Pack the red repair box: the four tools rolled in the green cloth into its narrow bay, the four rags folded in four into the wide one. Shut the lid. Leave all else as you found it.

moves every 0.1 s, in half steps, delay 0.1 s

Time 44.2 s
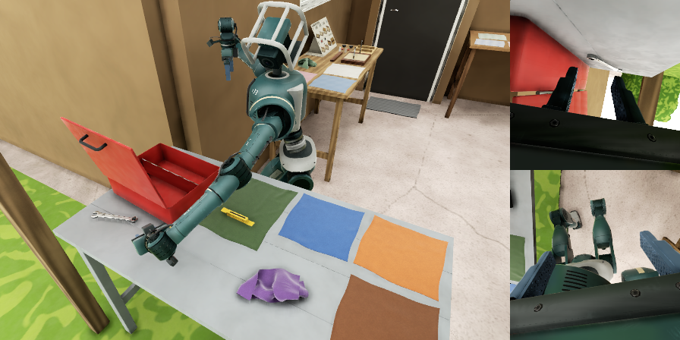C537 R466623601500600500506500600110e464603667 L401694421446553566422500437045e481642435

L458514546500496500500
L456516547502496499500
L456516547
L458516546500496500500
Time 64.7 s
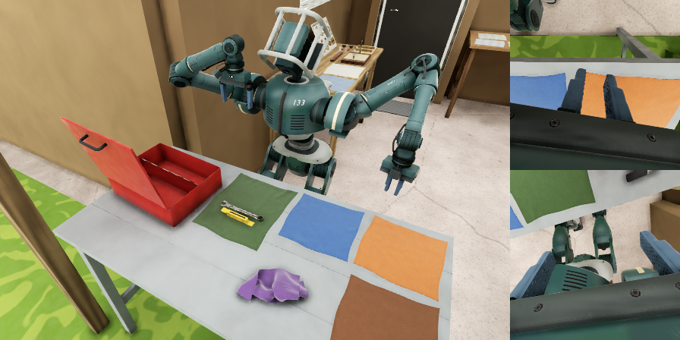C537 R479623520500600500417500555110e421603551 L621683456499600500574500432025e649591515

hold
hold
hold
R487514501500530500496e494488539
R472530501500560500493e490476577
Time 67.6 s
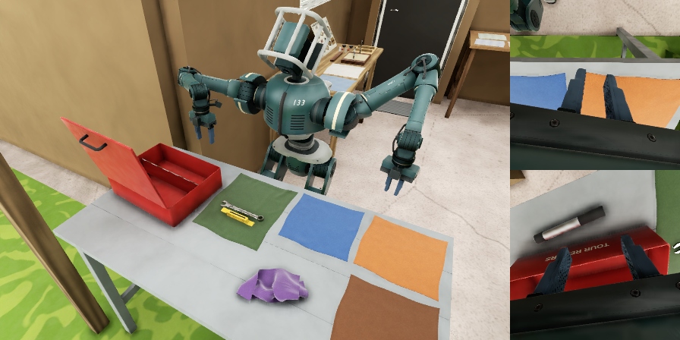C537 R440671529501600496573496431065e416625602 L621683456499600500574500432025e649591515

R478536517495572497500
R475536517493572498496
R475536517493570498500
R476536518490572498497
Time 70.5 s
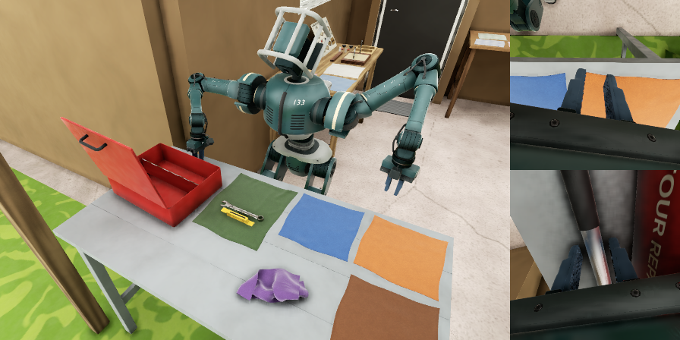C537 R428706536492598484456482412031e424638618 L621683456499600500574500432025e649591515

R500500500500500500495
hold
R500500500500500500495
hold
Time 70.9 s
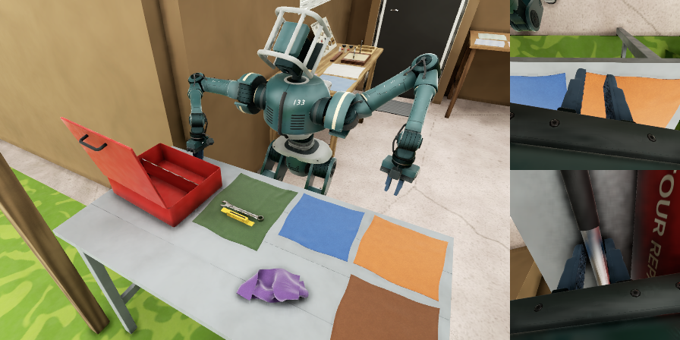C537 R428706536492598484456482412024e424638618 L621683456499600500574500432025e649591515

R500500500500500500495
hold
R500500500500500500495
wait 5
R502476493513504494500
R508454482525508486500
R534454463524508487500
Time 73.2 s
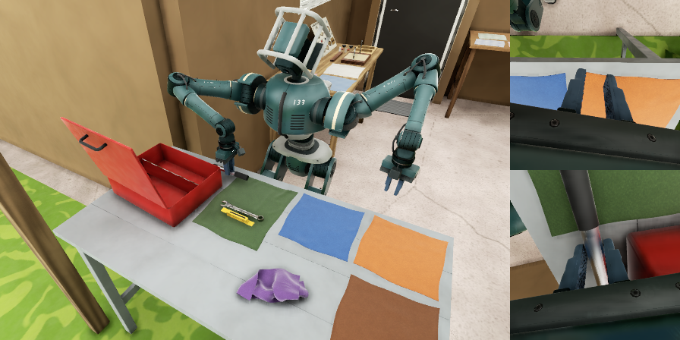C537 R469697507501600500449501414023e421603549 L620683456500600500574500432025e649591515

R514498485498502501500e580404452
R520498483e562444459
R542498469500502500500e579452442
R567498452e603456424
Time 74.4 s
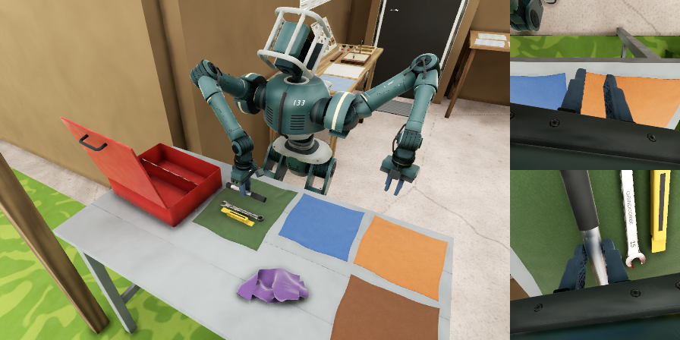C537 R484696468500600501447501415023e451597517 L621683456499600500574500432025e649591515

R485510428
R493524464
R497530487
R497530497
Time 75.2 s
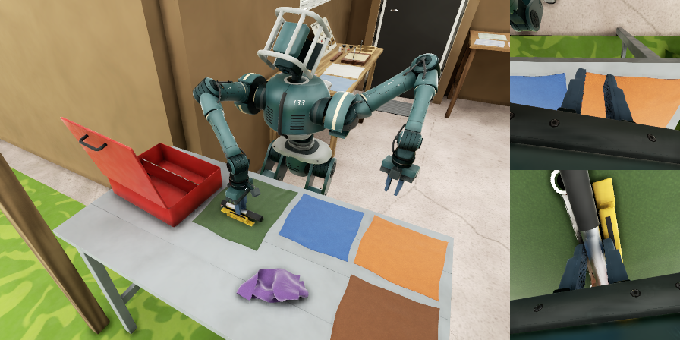C537 R481703455500600500447500415023e453606511 L621683456499600500574500432025e649591515

R500502500500500500510
R500504500
hold
hold
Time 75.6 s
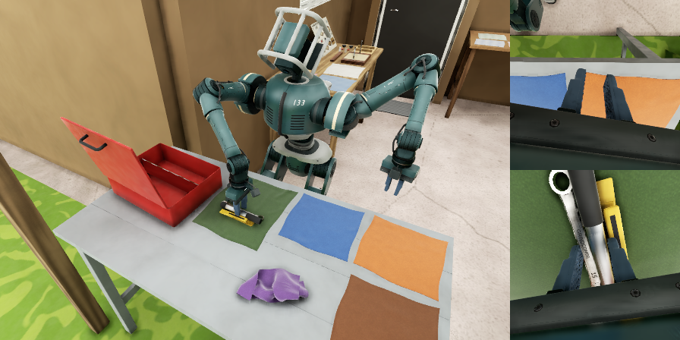C537 R481703455500600500447500415033e453606510 L621683456499600500574500432025e649591515

hold
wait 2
R498462501
R491424502500500500506
R476412505
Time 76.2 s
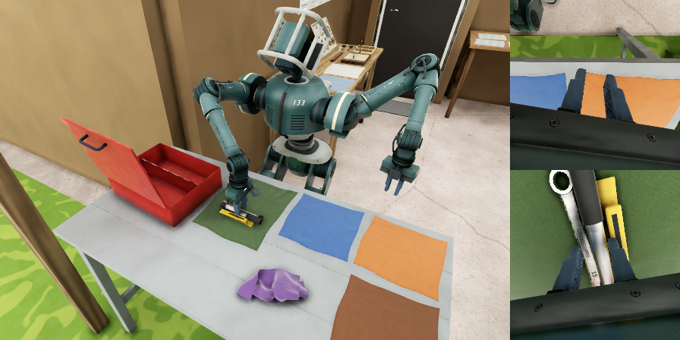C537 R481698455500600500447500415035e453602513 L620683456499600500574500432025e649591515

R458420510500500500506
R445426510
R444432512
R465460509
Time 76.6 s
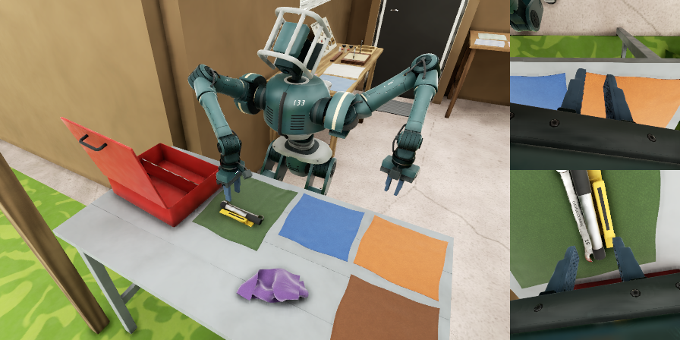C537 R471681457500600500447500415045e446595522 L621683456499600500574500432025e649591515

R489486502
hold
R502500499
hold
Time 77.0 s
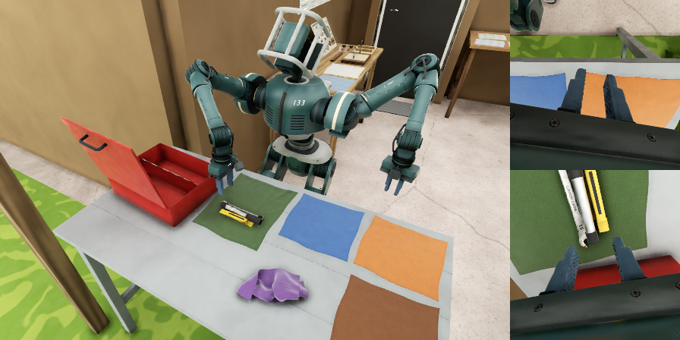C537 R468678457500600500447500415045e446594523 L621683456499600500574500432025e649591515

R503500500499498498500
R510502496499496496500
R519504494496494490500e499504498
R529504491495490485500e500502497
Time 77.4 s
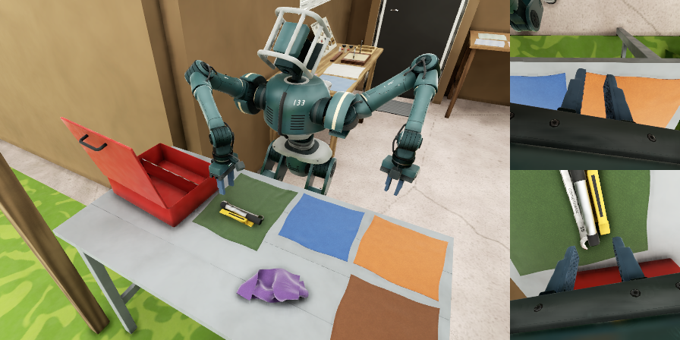C537 R471678457504600499449501414045e445595523 L621683456499600500574500432025e649591515

R536504487493488480500e497504497
R547502481489484475500e496508498
R554500477485482471500e493510498
R560494472481482469500e493512498
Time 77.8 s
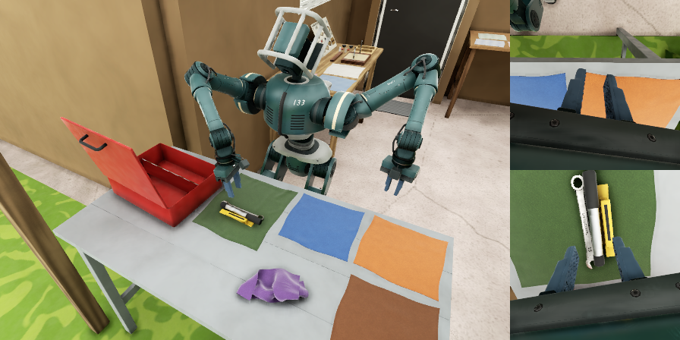C537 R480678453522597492459502409045e445596522 L621683456499600500574500432025e649591515

R563488466477482467500e493512498
R565484462471482464500e492514497
R561476455466484464500e492514497
R558470447461488468500e492516497
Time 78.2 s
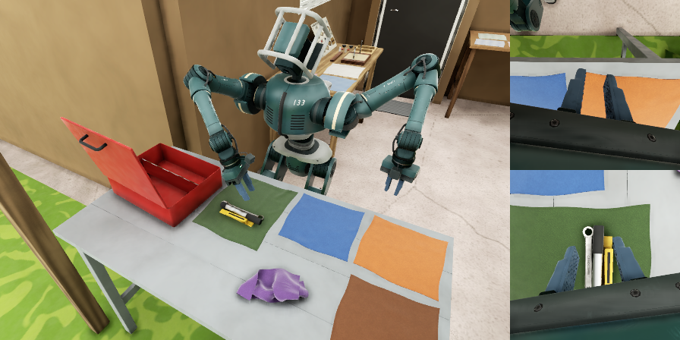C537 R494675445547585478471491405045e443599521 L621683456499600500574500432025e649591515

R549462441457494469500e489520496
R537458436454498471500e489520496
R520458432452506478500e489520496
R504460428453514485500e489522496
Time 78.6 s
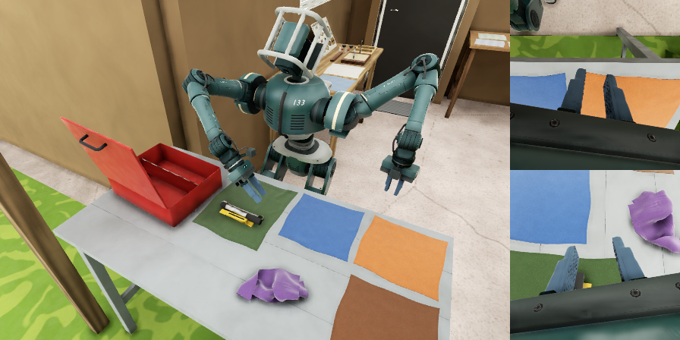C537 R502666431562563454468466411045e442603520 L621683456499600500574500432025e649591515

R485464428454520493500e490522498
R467472431457526500500e490522498
R451486437464530507500e487526498
R434500446472536514500
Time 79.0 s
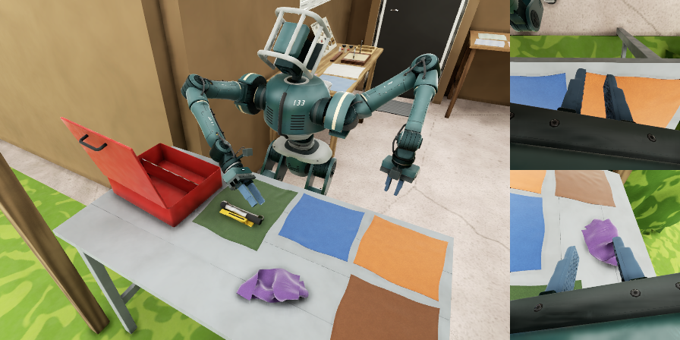C537 R496661416552544427454442433045e440607520 L621683456499600500574500432025e649591515

R422518456481538521500e490524498
R416534470495538528500e492524497
R409550487508538533500e493524495
R409562505517534538500e493520498
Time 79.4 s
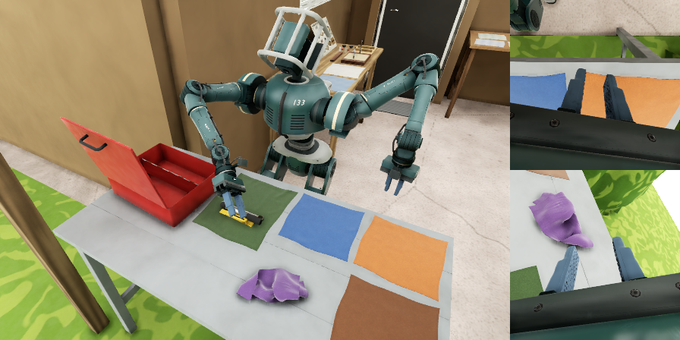C537 R478667409520547414450429450045e438612519 L621683456499600500574500432025e649591515

R411568522528532542500e497516497
R411566538538528544500e502508496
R414554548544526544500e506502495
R417536554548524537500e508498493
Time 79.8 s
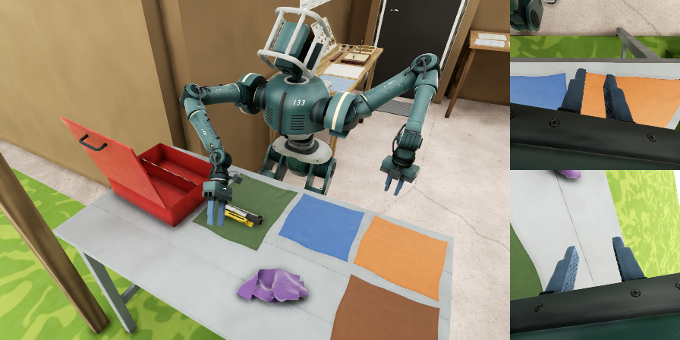C537 R459681416485568428461429441045e437615519 L621683456499600500574500432025e649591515

R428522557551524525500e508498493
R442510555549524511500e509498492
R462506554546520498500
R481502548542516487500
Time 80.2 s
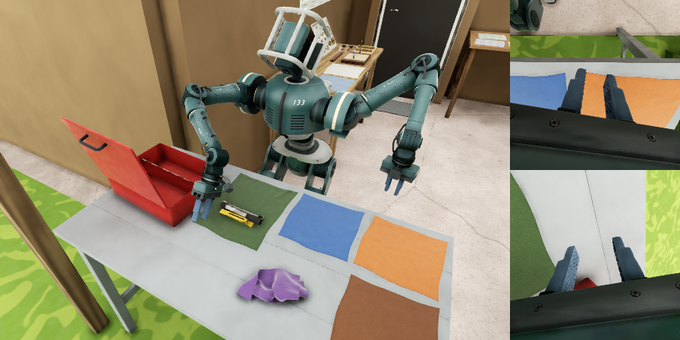C537 R446684428469586460457449425045e439614518 L621683456499600500574500432025e649591515

R496498544537512481500
R507496539533506480500
R513494534528504478500e506498498
R518492530524502476500
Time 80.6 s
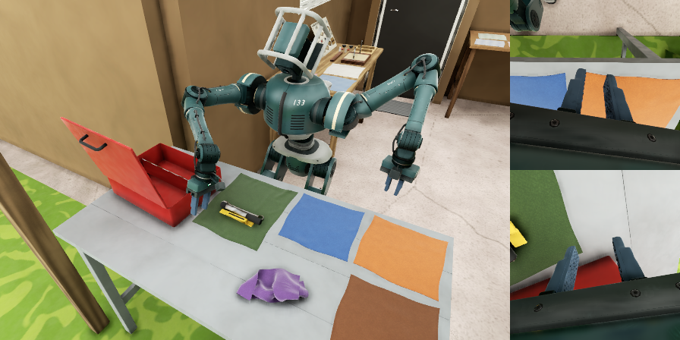C537 R447683437481597485446477419045e439615517 L621683456499600500574500432025e649591515

R518488524520498477500
R517490520517498480500
R514490517512498484500e503498497
R513492512508498488500
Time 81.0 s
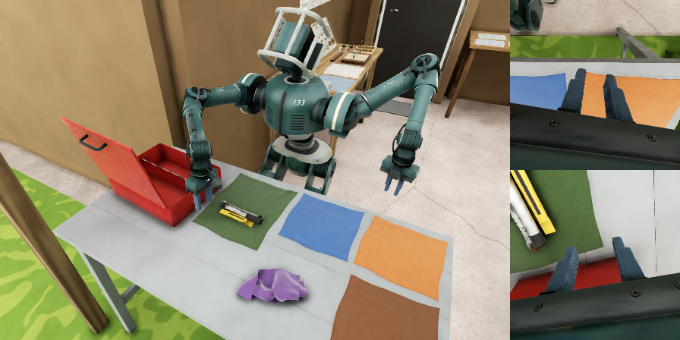C537 R451681442496600497445495416045e440616516 L620683456499600500574500432025e649591515

R509492508506498492500
R504496505
R501500502502500499500
R501500502
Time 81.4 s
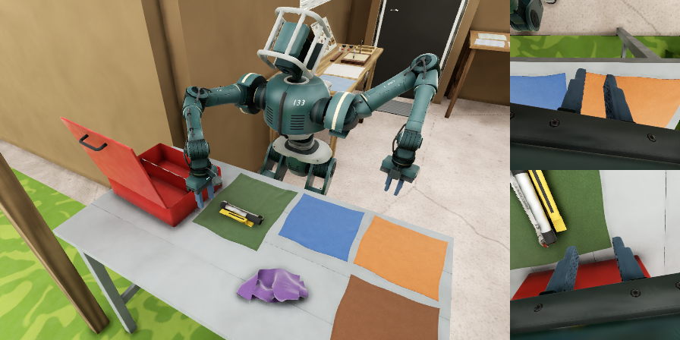C537 R452680443500600500446500416045e440616516 L621683456499600500574500432025e649591515

hold
R500500500
hold
L493502498500500503500
L482504494499500508500
L468506491498500515500
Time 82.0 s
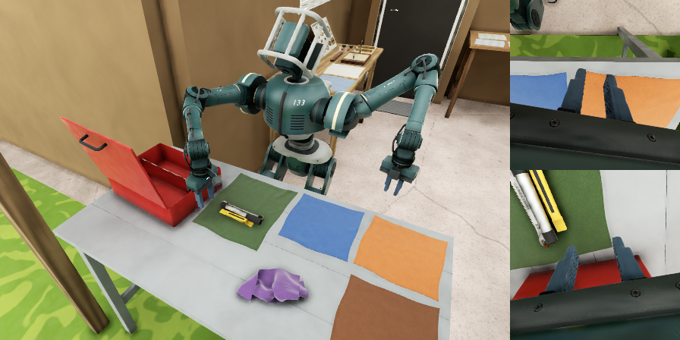C537 R452680443500600500446500416045e440616516 L619683455497600500574502432025e649592514

L451506487497500524500
L435506480498498531500e515524481
L420504475496498538500e517530474
L406498471496496544500e520540472
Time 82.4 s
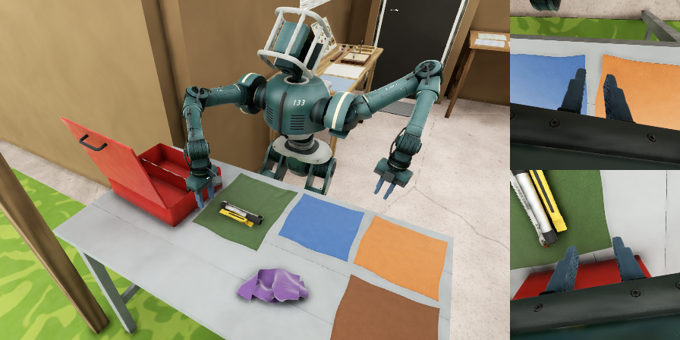C537 R452680443500600500446500416045e440616516 L605685451475597497572517433025e652597510

L395488467495496549500e521546469
L385476462495494555500e518548463
L377464459496492559500e517554456
L374450456497490561500e515560450
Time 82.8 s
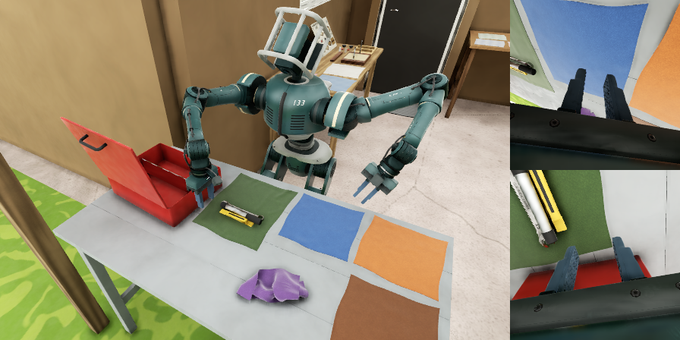C537 R452680443500600500446500416045e440616516 L581680443440580493564542435025e657608502

L373438451500488564500e511566443
L375426447504484565500e503564436
L381416445507482566500e495564430
L386410445511482562500e484562424
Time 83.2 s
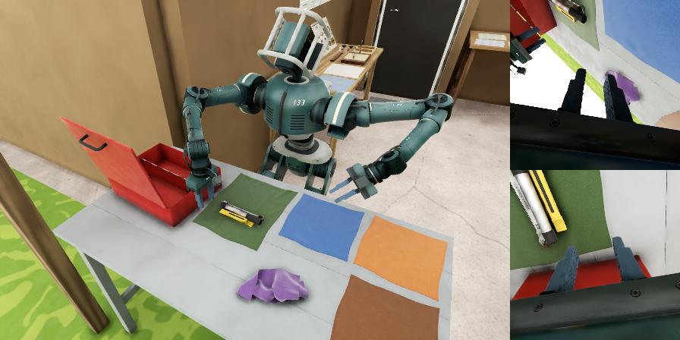C537 R452680443500600500446500416045e440616516 L555665433412545486544569442025e657621489

L391406444517480559500
L397412446523480554500
L401420451527482546500
L401432459533484538500
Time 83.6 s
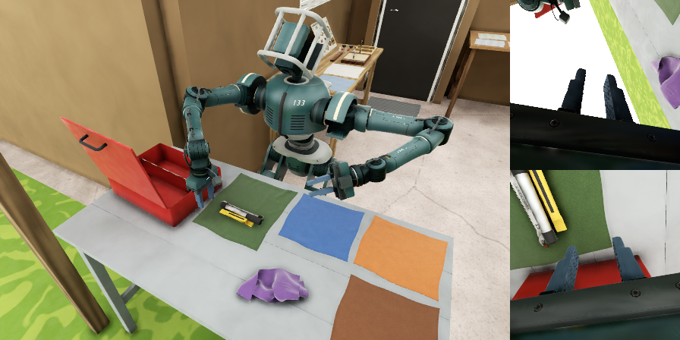C537 R452680443500600500446500416045e440616516 L532647421403511477519589460025e650633471

L397442467539484530500
L397456479540488518500
L394470491542492509500e416504422
L394488502543494497500e412496426
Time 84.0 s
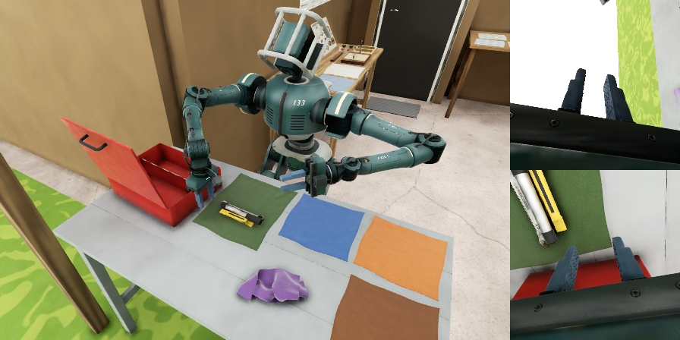C537 R452680443500600500446500416045e440616516 L510637416405503470507599488025e634636453

L400514513546496486500e410488436
L412532515546494476500
L427554516546492465500
L443568517544490456500
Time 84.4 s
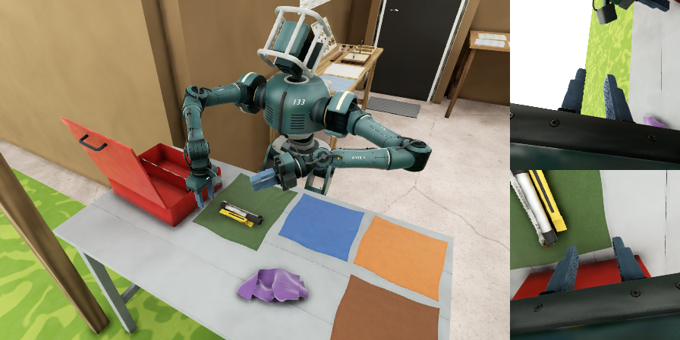C537 R452680443500600500446500416045e440616516 L491644419409529471523595523025e615631441

L465576517545486451500e422458475
L485578516542484448500e427452484
L505574515538482446500e434448491
L519566515535480446500e436448497
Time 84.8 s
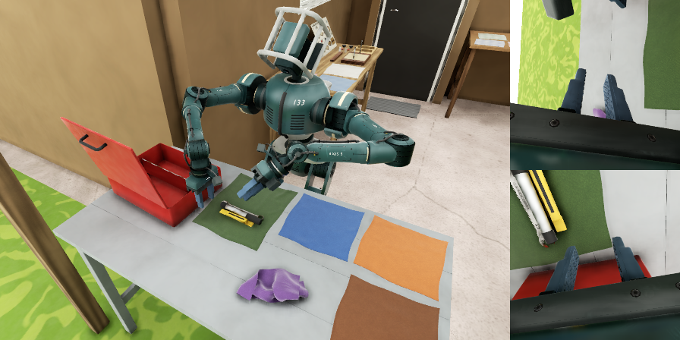C537 R452680443500600500446500416045e440616516 L487660422431569477550568553025e599621437

L531554518531480447500e443452502
L539540517529482448500e449456505
L541526517525482452500e453460507
L540514518521482458500e458460510
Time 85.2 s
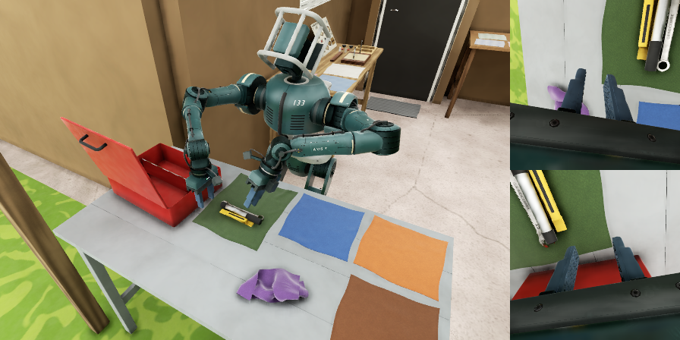C537 R452680443500600500446500416045e440616516 L494669426464592486560534572025e588612437

L540506518518484463500e462460512
L536500517516486467500e468466512
L530494516513488473500e472472511
L525492513510490478500e477478510
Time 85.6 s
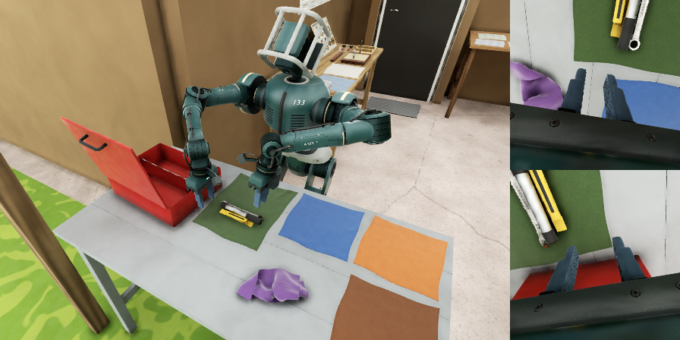C537 R452680443500600500446500416045e440616516 L502669429490599496557510582025e582605440

L519490510508492482500e482482510
L514492509507494486500e485488507
L507494505503498492500e493492504
hold
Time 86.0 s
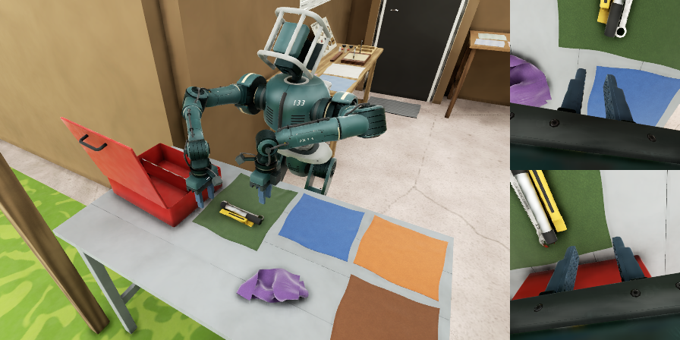C537 R452680443500600500446500416045e440616516 L505667431500600500554500584025e579602441

hold
L500502500
hold
R500500500500500500496 L500502500500500500503
R500514500 L483524493
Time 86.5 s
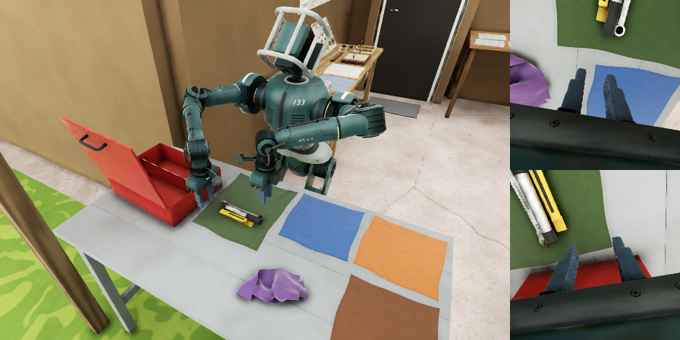C537 R452680443500600500446500416045e440616516 L505668431500600500554500584025e579602441

R500534500500500500495 L458556486
R499546498 L443578480
R499548498 L442582479e434546497
R501548502500498500495 L442582479498498501500e433546502
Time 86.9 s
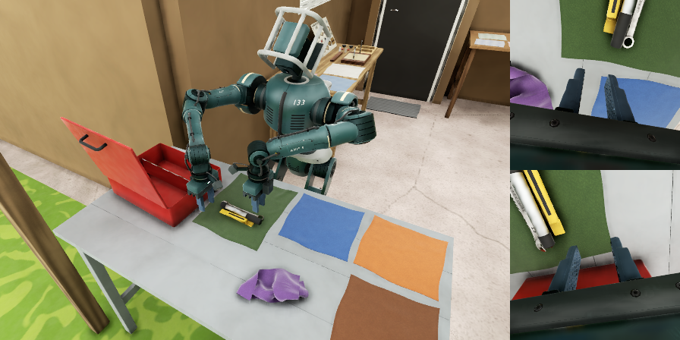C537 R452687443500600500446500416040e439620515 L496680428500600500554499584028e567610440

R500548500 L442582479e433554505
R500556500500500500495 L452586484498500501503e441558506
R500570500 L465592488e454560505
R500562500 L482572492e471544504
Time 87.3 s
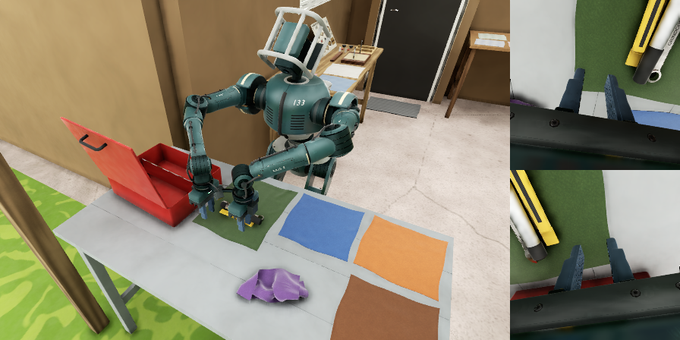C537 R452699443500600500446500416030e439627514 L485698424500600500554500584031e554622441

R500542500 L495546497
R500518500 L499520498
R500506500 L500506500
hold
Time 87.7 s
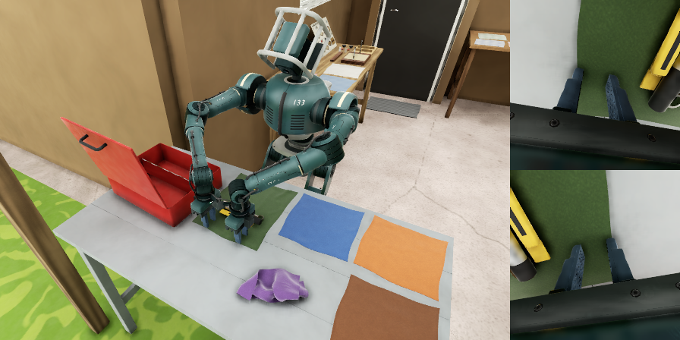C537 R452707443500600500446500416030e440630514 L484707423500600500554500584031e552626441

hold
R500502500 L500502500
R500504500 L500504500
R500506500 L500506500
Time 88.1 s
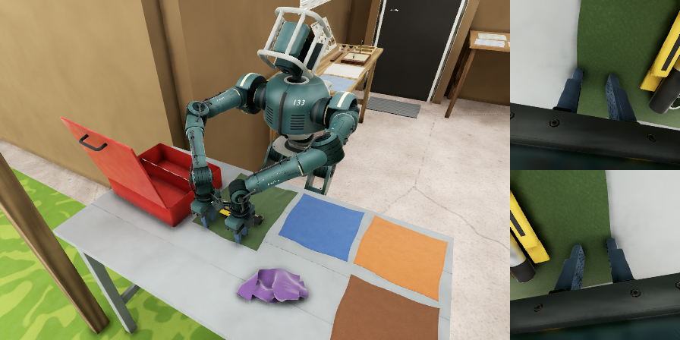C537 R452707443500600500446500416030e440630514 L484707424500600500554500584031e552626441

R500506500 L500506500
hold
L500502500500498500497
hold
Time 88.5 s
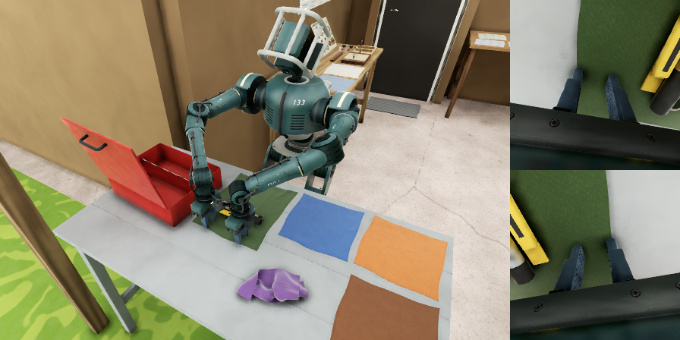C537 R452708443500600500446500416030e440631513 L484708424500600499553501585028e552626441

hold
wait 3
L500502500502500499503
R500502500
hold
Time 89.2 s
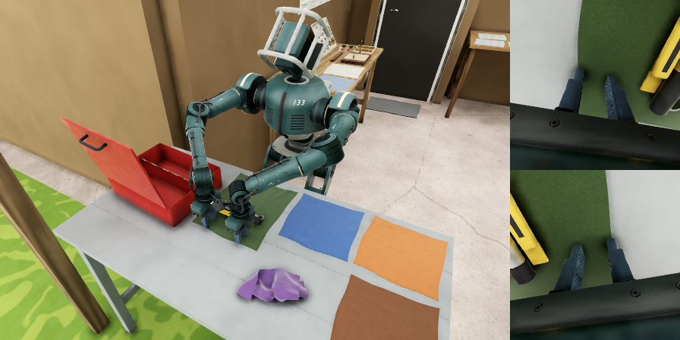C537 R452708443500600500446500416030e440631513 L484708424500600500553500585031e552627441

L500504500500502500497
hold
L500502500500500500500
hold
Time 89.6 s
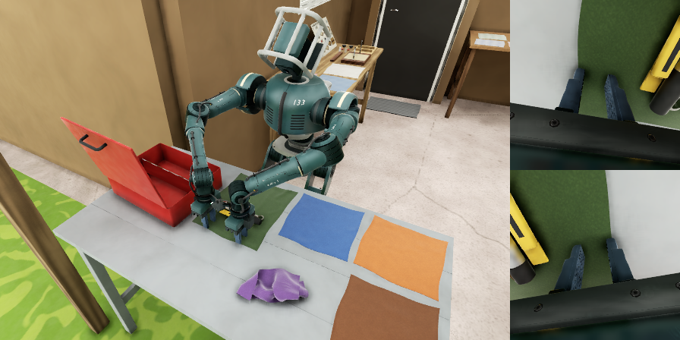C537 R452708443500600500446500416030e440631514 L484708424500600500553500584028e552627441

hold
R500502500500500500495 L500502500500500500497
R501502502 L501502502500500500504
L503502503500500500505
R501502502502500499495 L501502502500500500504
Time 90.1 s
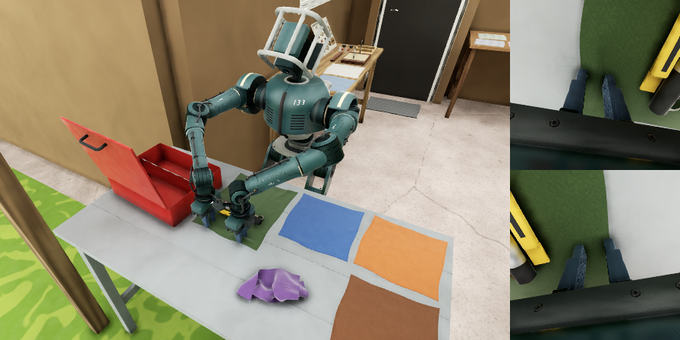C537 R452708443500600500446500416025e440631514 L484708424500600499554501584020e552626441

L501502502
R501504502500500500495 L501502502500500500496
R501504504
R501504504500500500497 L501502502
